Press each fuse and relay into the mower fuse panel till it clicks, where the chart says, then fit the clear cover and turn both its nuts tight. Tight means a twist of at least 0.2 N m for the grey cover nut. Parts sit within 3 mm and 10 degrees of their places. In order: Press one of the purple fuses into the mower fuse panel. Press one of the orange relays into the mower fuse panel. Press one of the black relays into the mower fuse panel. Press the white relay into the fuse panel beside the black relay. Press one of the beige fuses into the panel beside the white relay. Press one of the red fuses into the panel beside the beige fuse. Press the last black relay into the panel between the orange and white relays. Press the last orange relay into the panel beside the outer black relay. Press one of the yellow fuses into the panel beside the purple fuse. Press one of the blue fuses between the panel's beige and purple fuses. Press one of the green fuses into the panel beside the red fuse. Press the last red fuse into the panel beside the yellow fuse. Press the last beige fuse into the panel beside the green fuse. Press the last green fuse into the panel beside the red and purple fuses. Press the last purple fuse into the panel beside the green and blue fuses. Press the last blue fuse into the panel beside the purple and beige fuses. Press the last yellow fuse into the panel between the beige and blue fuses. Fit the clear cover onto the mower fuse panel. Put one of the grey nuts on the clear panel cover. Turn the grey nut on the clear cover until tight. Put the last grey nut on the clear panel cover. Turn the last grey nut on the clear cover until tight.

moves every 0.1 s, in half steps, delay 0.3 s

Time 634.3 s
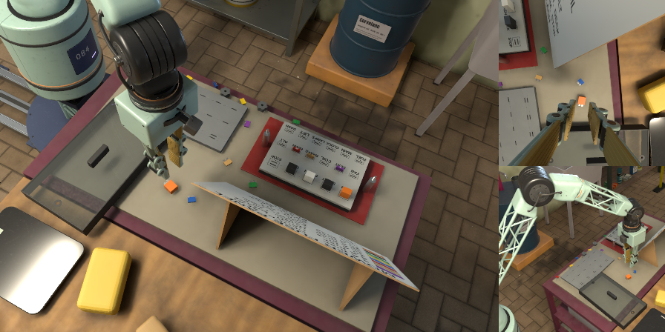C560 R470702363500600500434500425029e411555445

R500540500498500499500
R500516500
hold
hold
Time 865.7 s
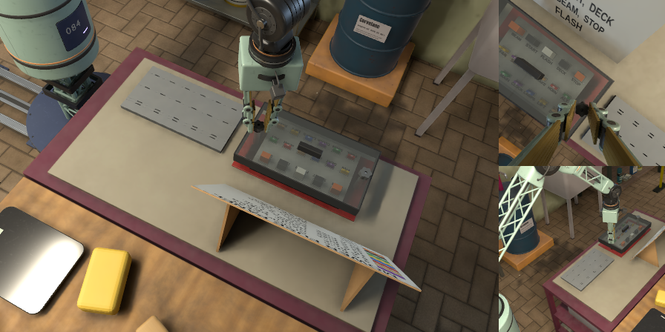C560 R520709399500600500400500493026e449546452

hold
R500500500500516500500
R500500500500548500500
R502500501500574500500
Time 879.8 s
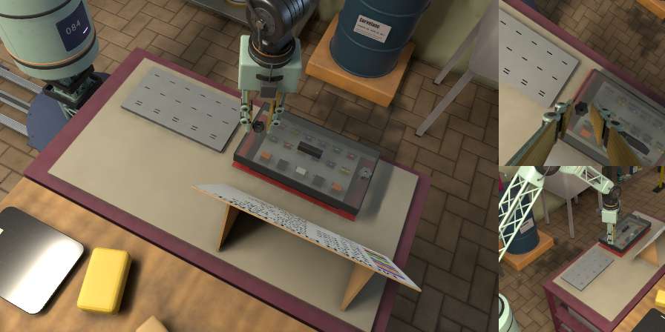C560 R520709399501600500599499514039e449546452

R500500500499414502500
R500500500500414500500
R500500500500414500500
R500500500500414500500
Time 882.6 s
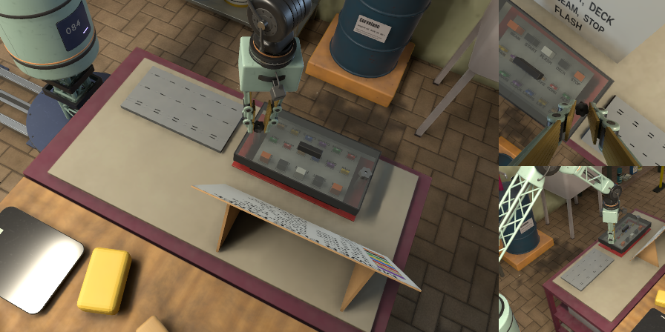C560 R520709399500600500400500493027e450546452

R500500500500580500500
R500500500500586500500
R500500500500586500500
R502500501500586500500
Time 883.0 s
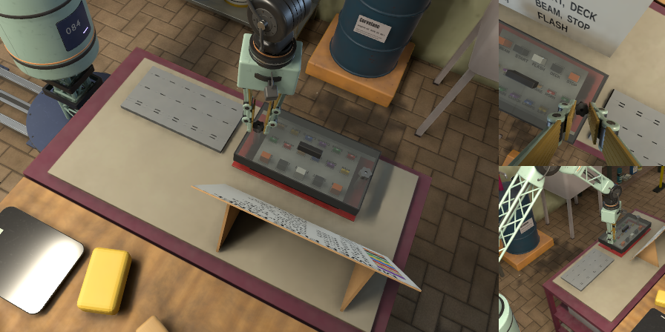C560 R520709399500600500402500520027e450546452

R502500501500586500500
R502500501500586500500
R500500500500586500500
R500500500500586500500
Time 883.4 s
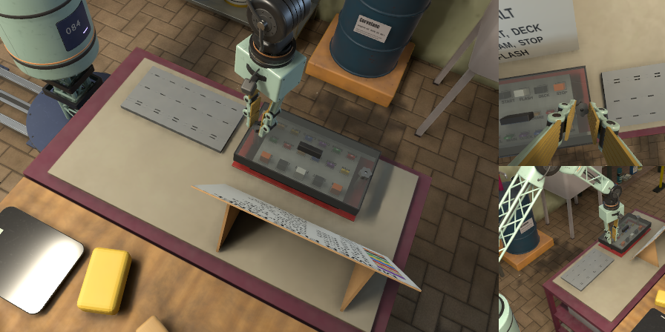C560 R520709399500600500437500578027e449546451

R502500501500586500500
R502500501500586500500
R502500501500586500500
R500500500500586500500
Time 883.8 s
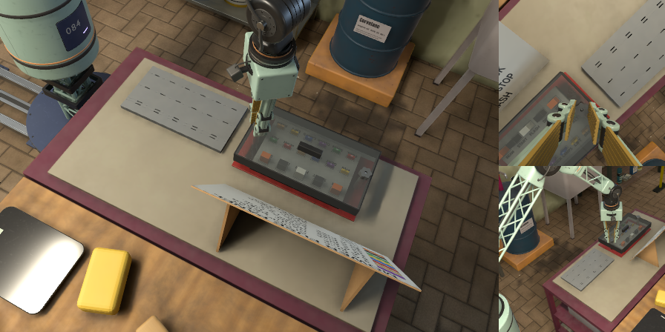C560 R520709399500600500494500600027e449546451

R503500499500586500500
R503500499500586500500
R502500501500586500500
R503500499500586500500
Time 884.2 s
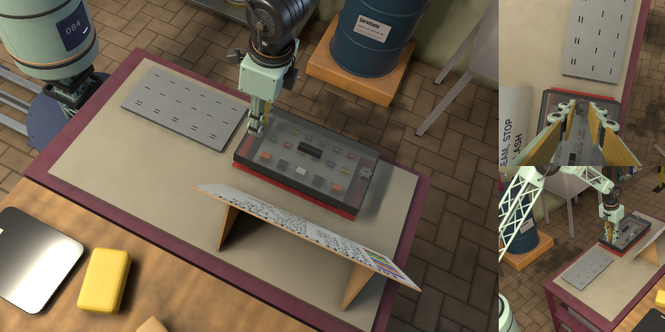C560 R520709399500600500547500589027e449546451

R503500499500586500500
R501500498500586500500
R503500499499586502500
R503500499500586500500
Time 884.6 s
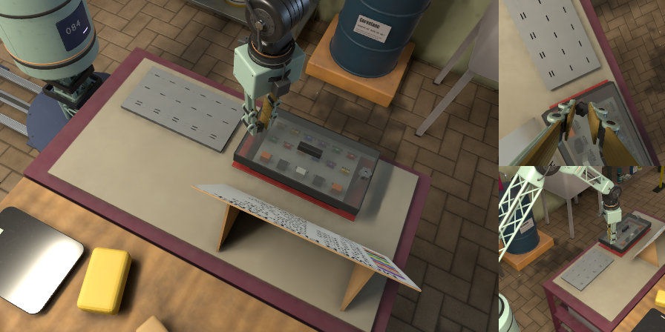C560 R520709399501600500593499538027e449546452

R503500499500586500500
R501500498500586500500
R501500498500584500500
R501500498502586501500
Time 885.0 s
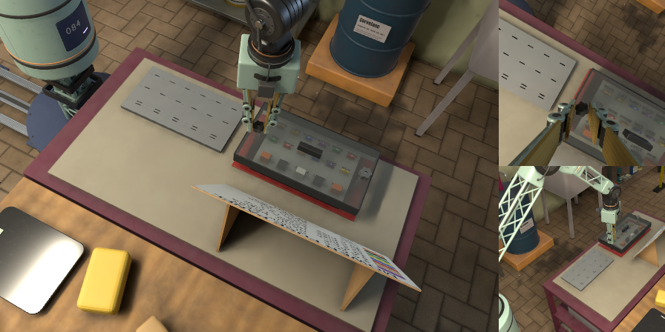C560 R520709399500600500597499477027e449546452

R501500498502586501500
R501500498502586501500
R501500498502582501500
R501500498502564501500
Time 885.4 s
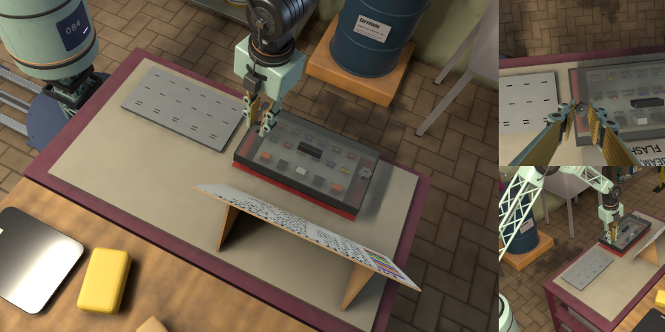C560 R520709399500600499567499425027e449546452

R500500500500478500500
hold
hold
hold
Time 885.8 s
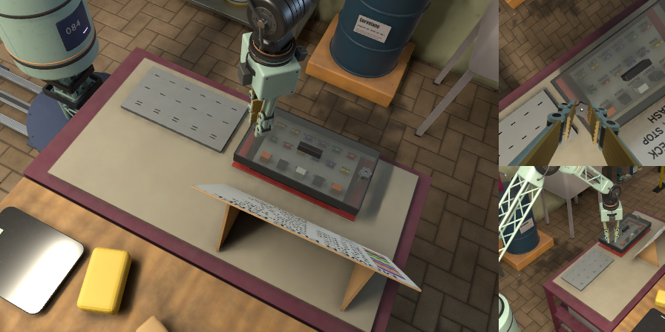C560 R520709399500600499533499406027e450546452

hold
R500500500500504500500
R500500500500512500500
hold
hold
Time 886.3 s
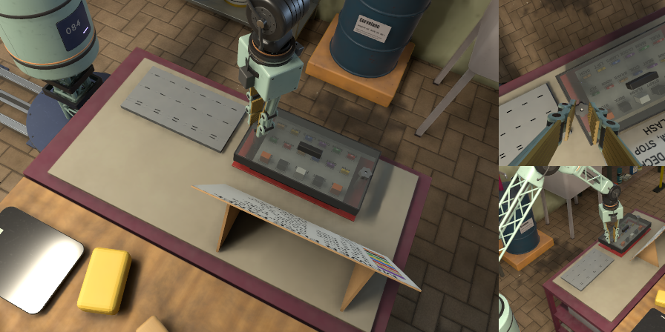C560 R520709399500600499550499414027e449546452

hold
R500500500500518500500
R500500500500528500500
R500500500500524500500
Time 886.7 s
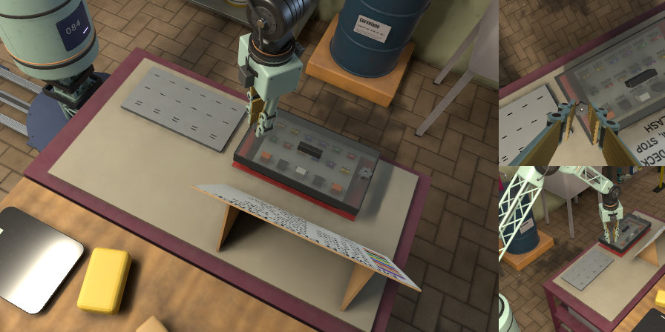C560 R520709399500600499547499412027e449546452

hold
hold
R500500500500512500500
R500500500500516500511
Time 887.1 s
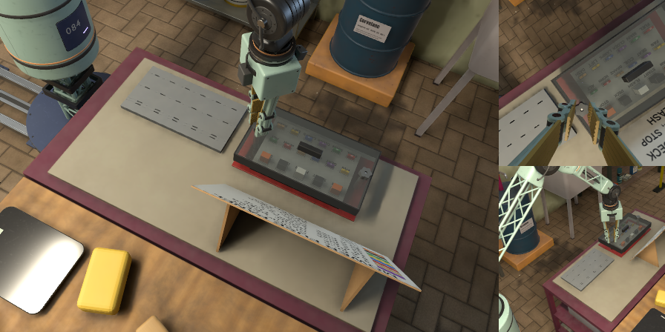C560 R520709399500600499536499407027e449546452

R500500500502514501500
hold
hold
R500498500
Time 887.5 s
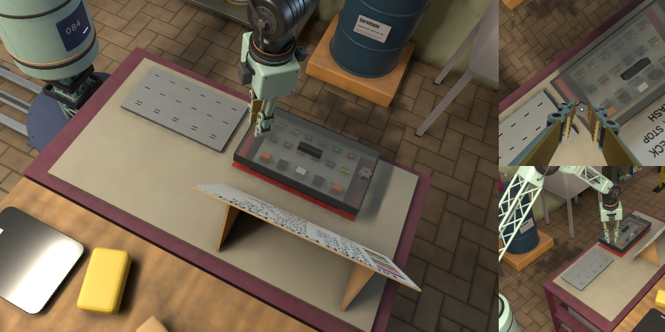C560 R520709399500600499530499405034e450546452

R500490500
R497476501
R490452504
R478432511498500499540
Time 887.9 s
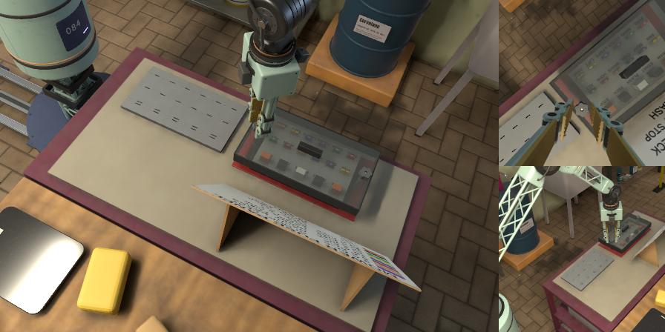C560 R520709399500600500529500404038e449546452

R459416522500500500540
R440410532500500500540
R429408536502500501540
R429414536501500503540
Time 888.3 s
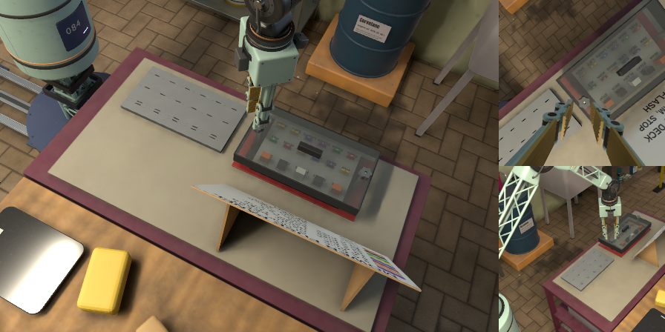C560 R516696401500600499529499404040e442537457

R447436528503500503540
R464460520503500503540
R483482510503500503540
R494494504503500503540
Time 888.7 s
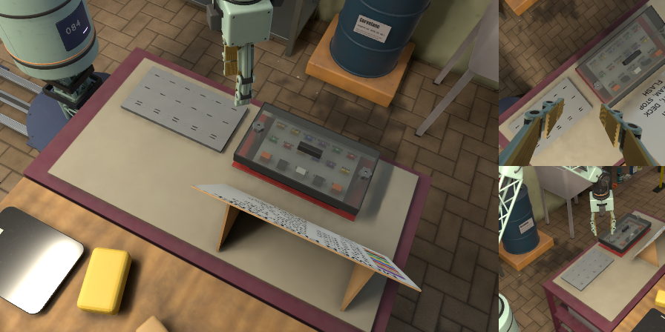C560 R503679408502600498529498404094e427523467

R502500501501500503540
R503504499501500503538
hold
hold
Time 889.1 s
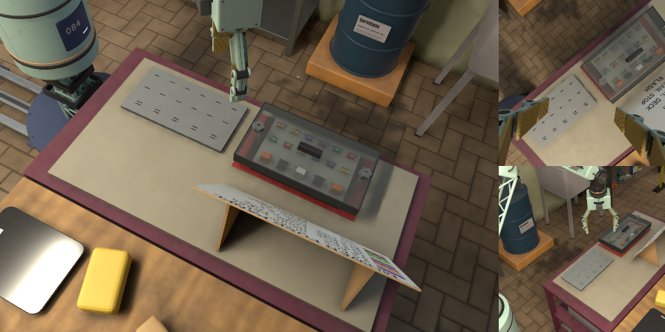C560 R500677409501600499529499404152e425522468

hold
hold
hold
hold
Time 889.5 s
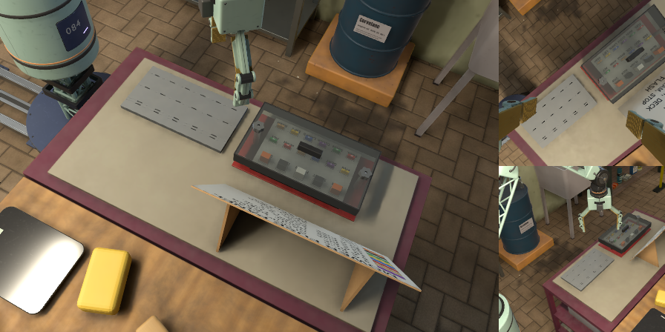C560 R500677410500600499529499404175e425522468

hold
hold
hold
hold
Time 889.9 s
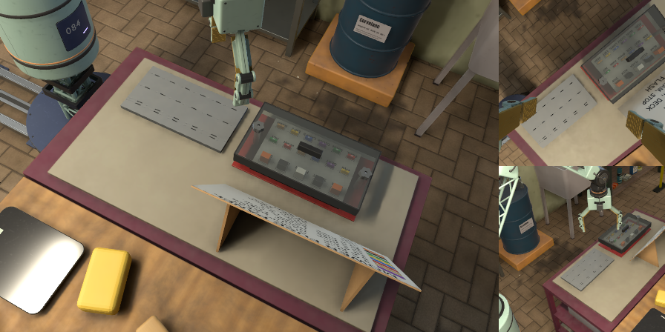C560 R500677410500600499529499404175e425522468

hold
hold
hold
hold
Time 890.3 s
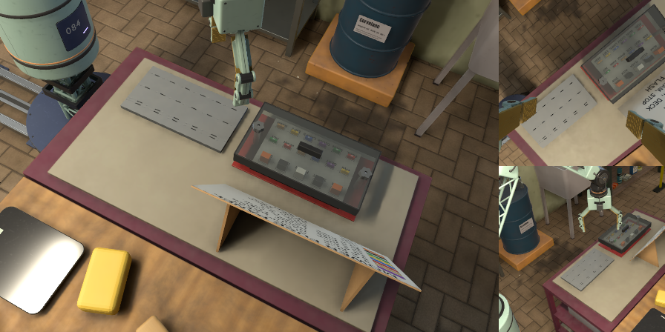C560 R500677410500600499529499404175e425522468

done
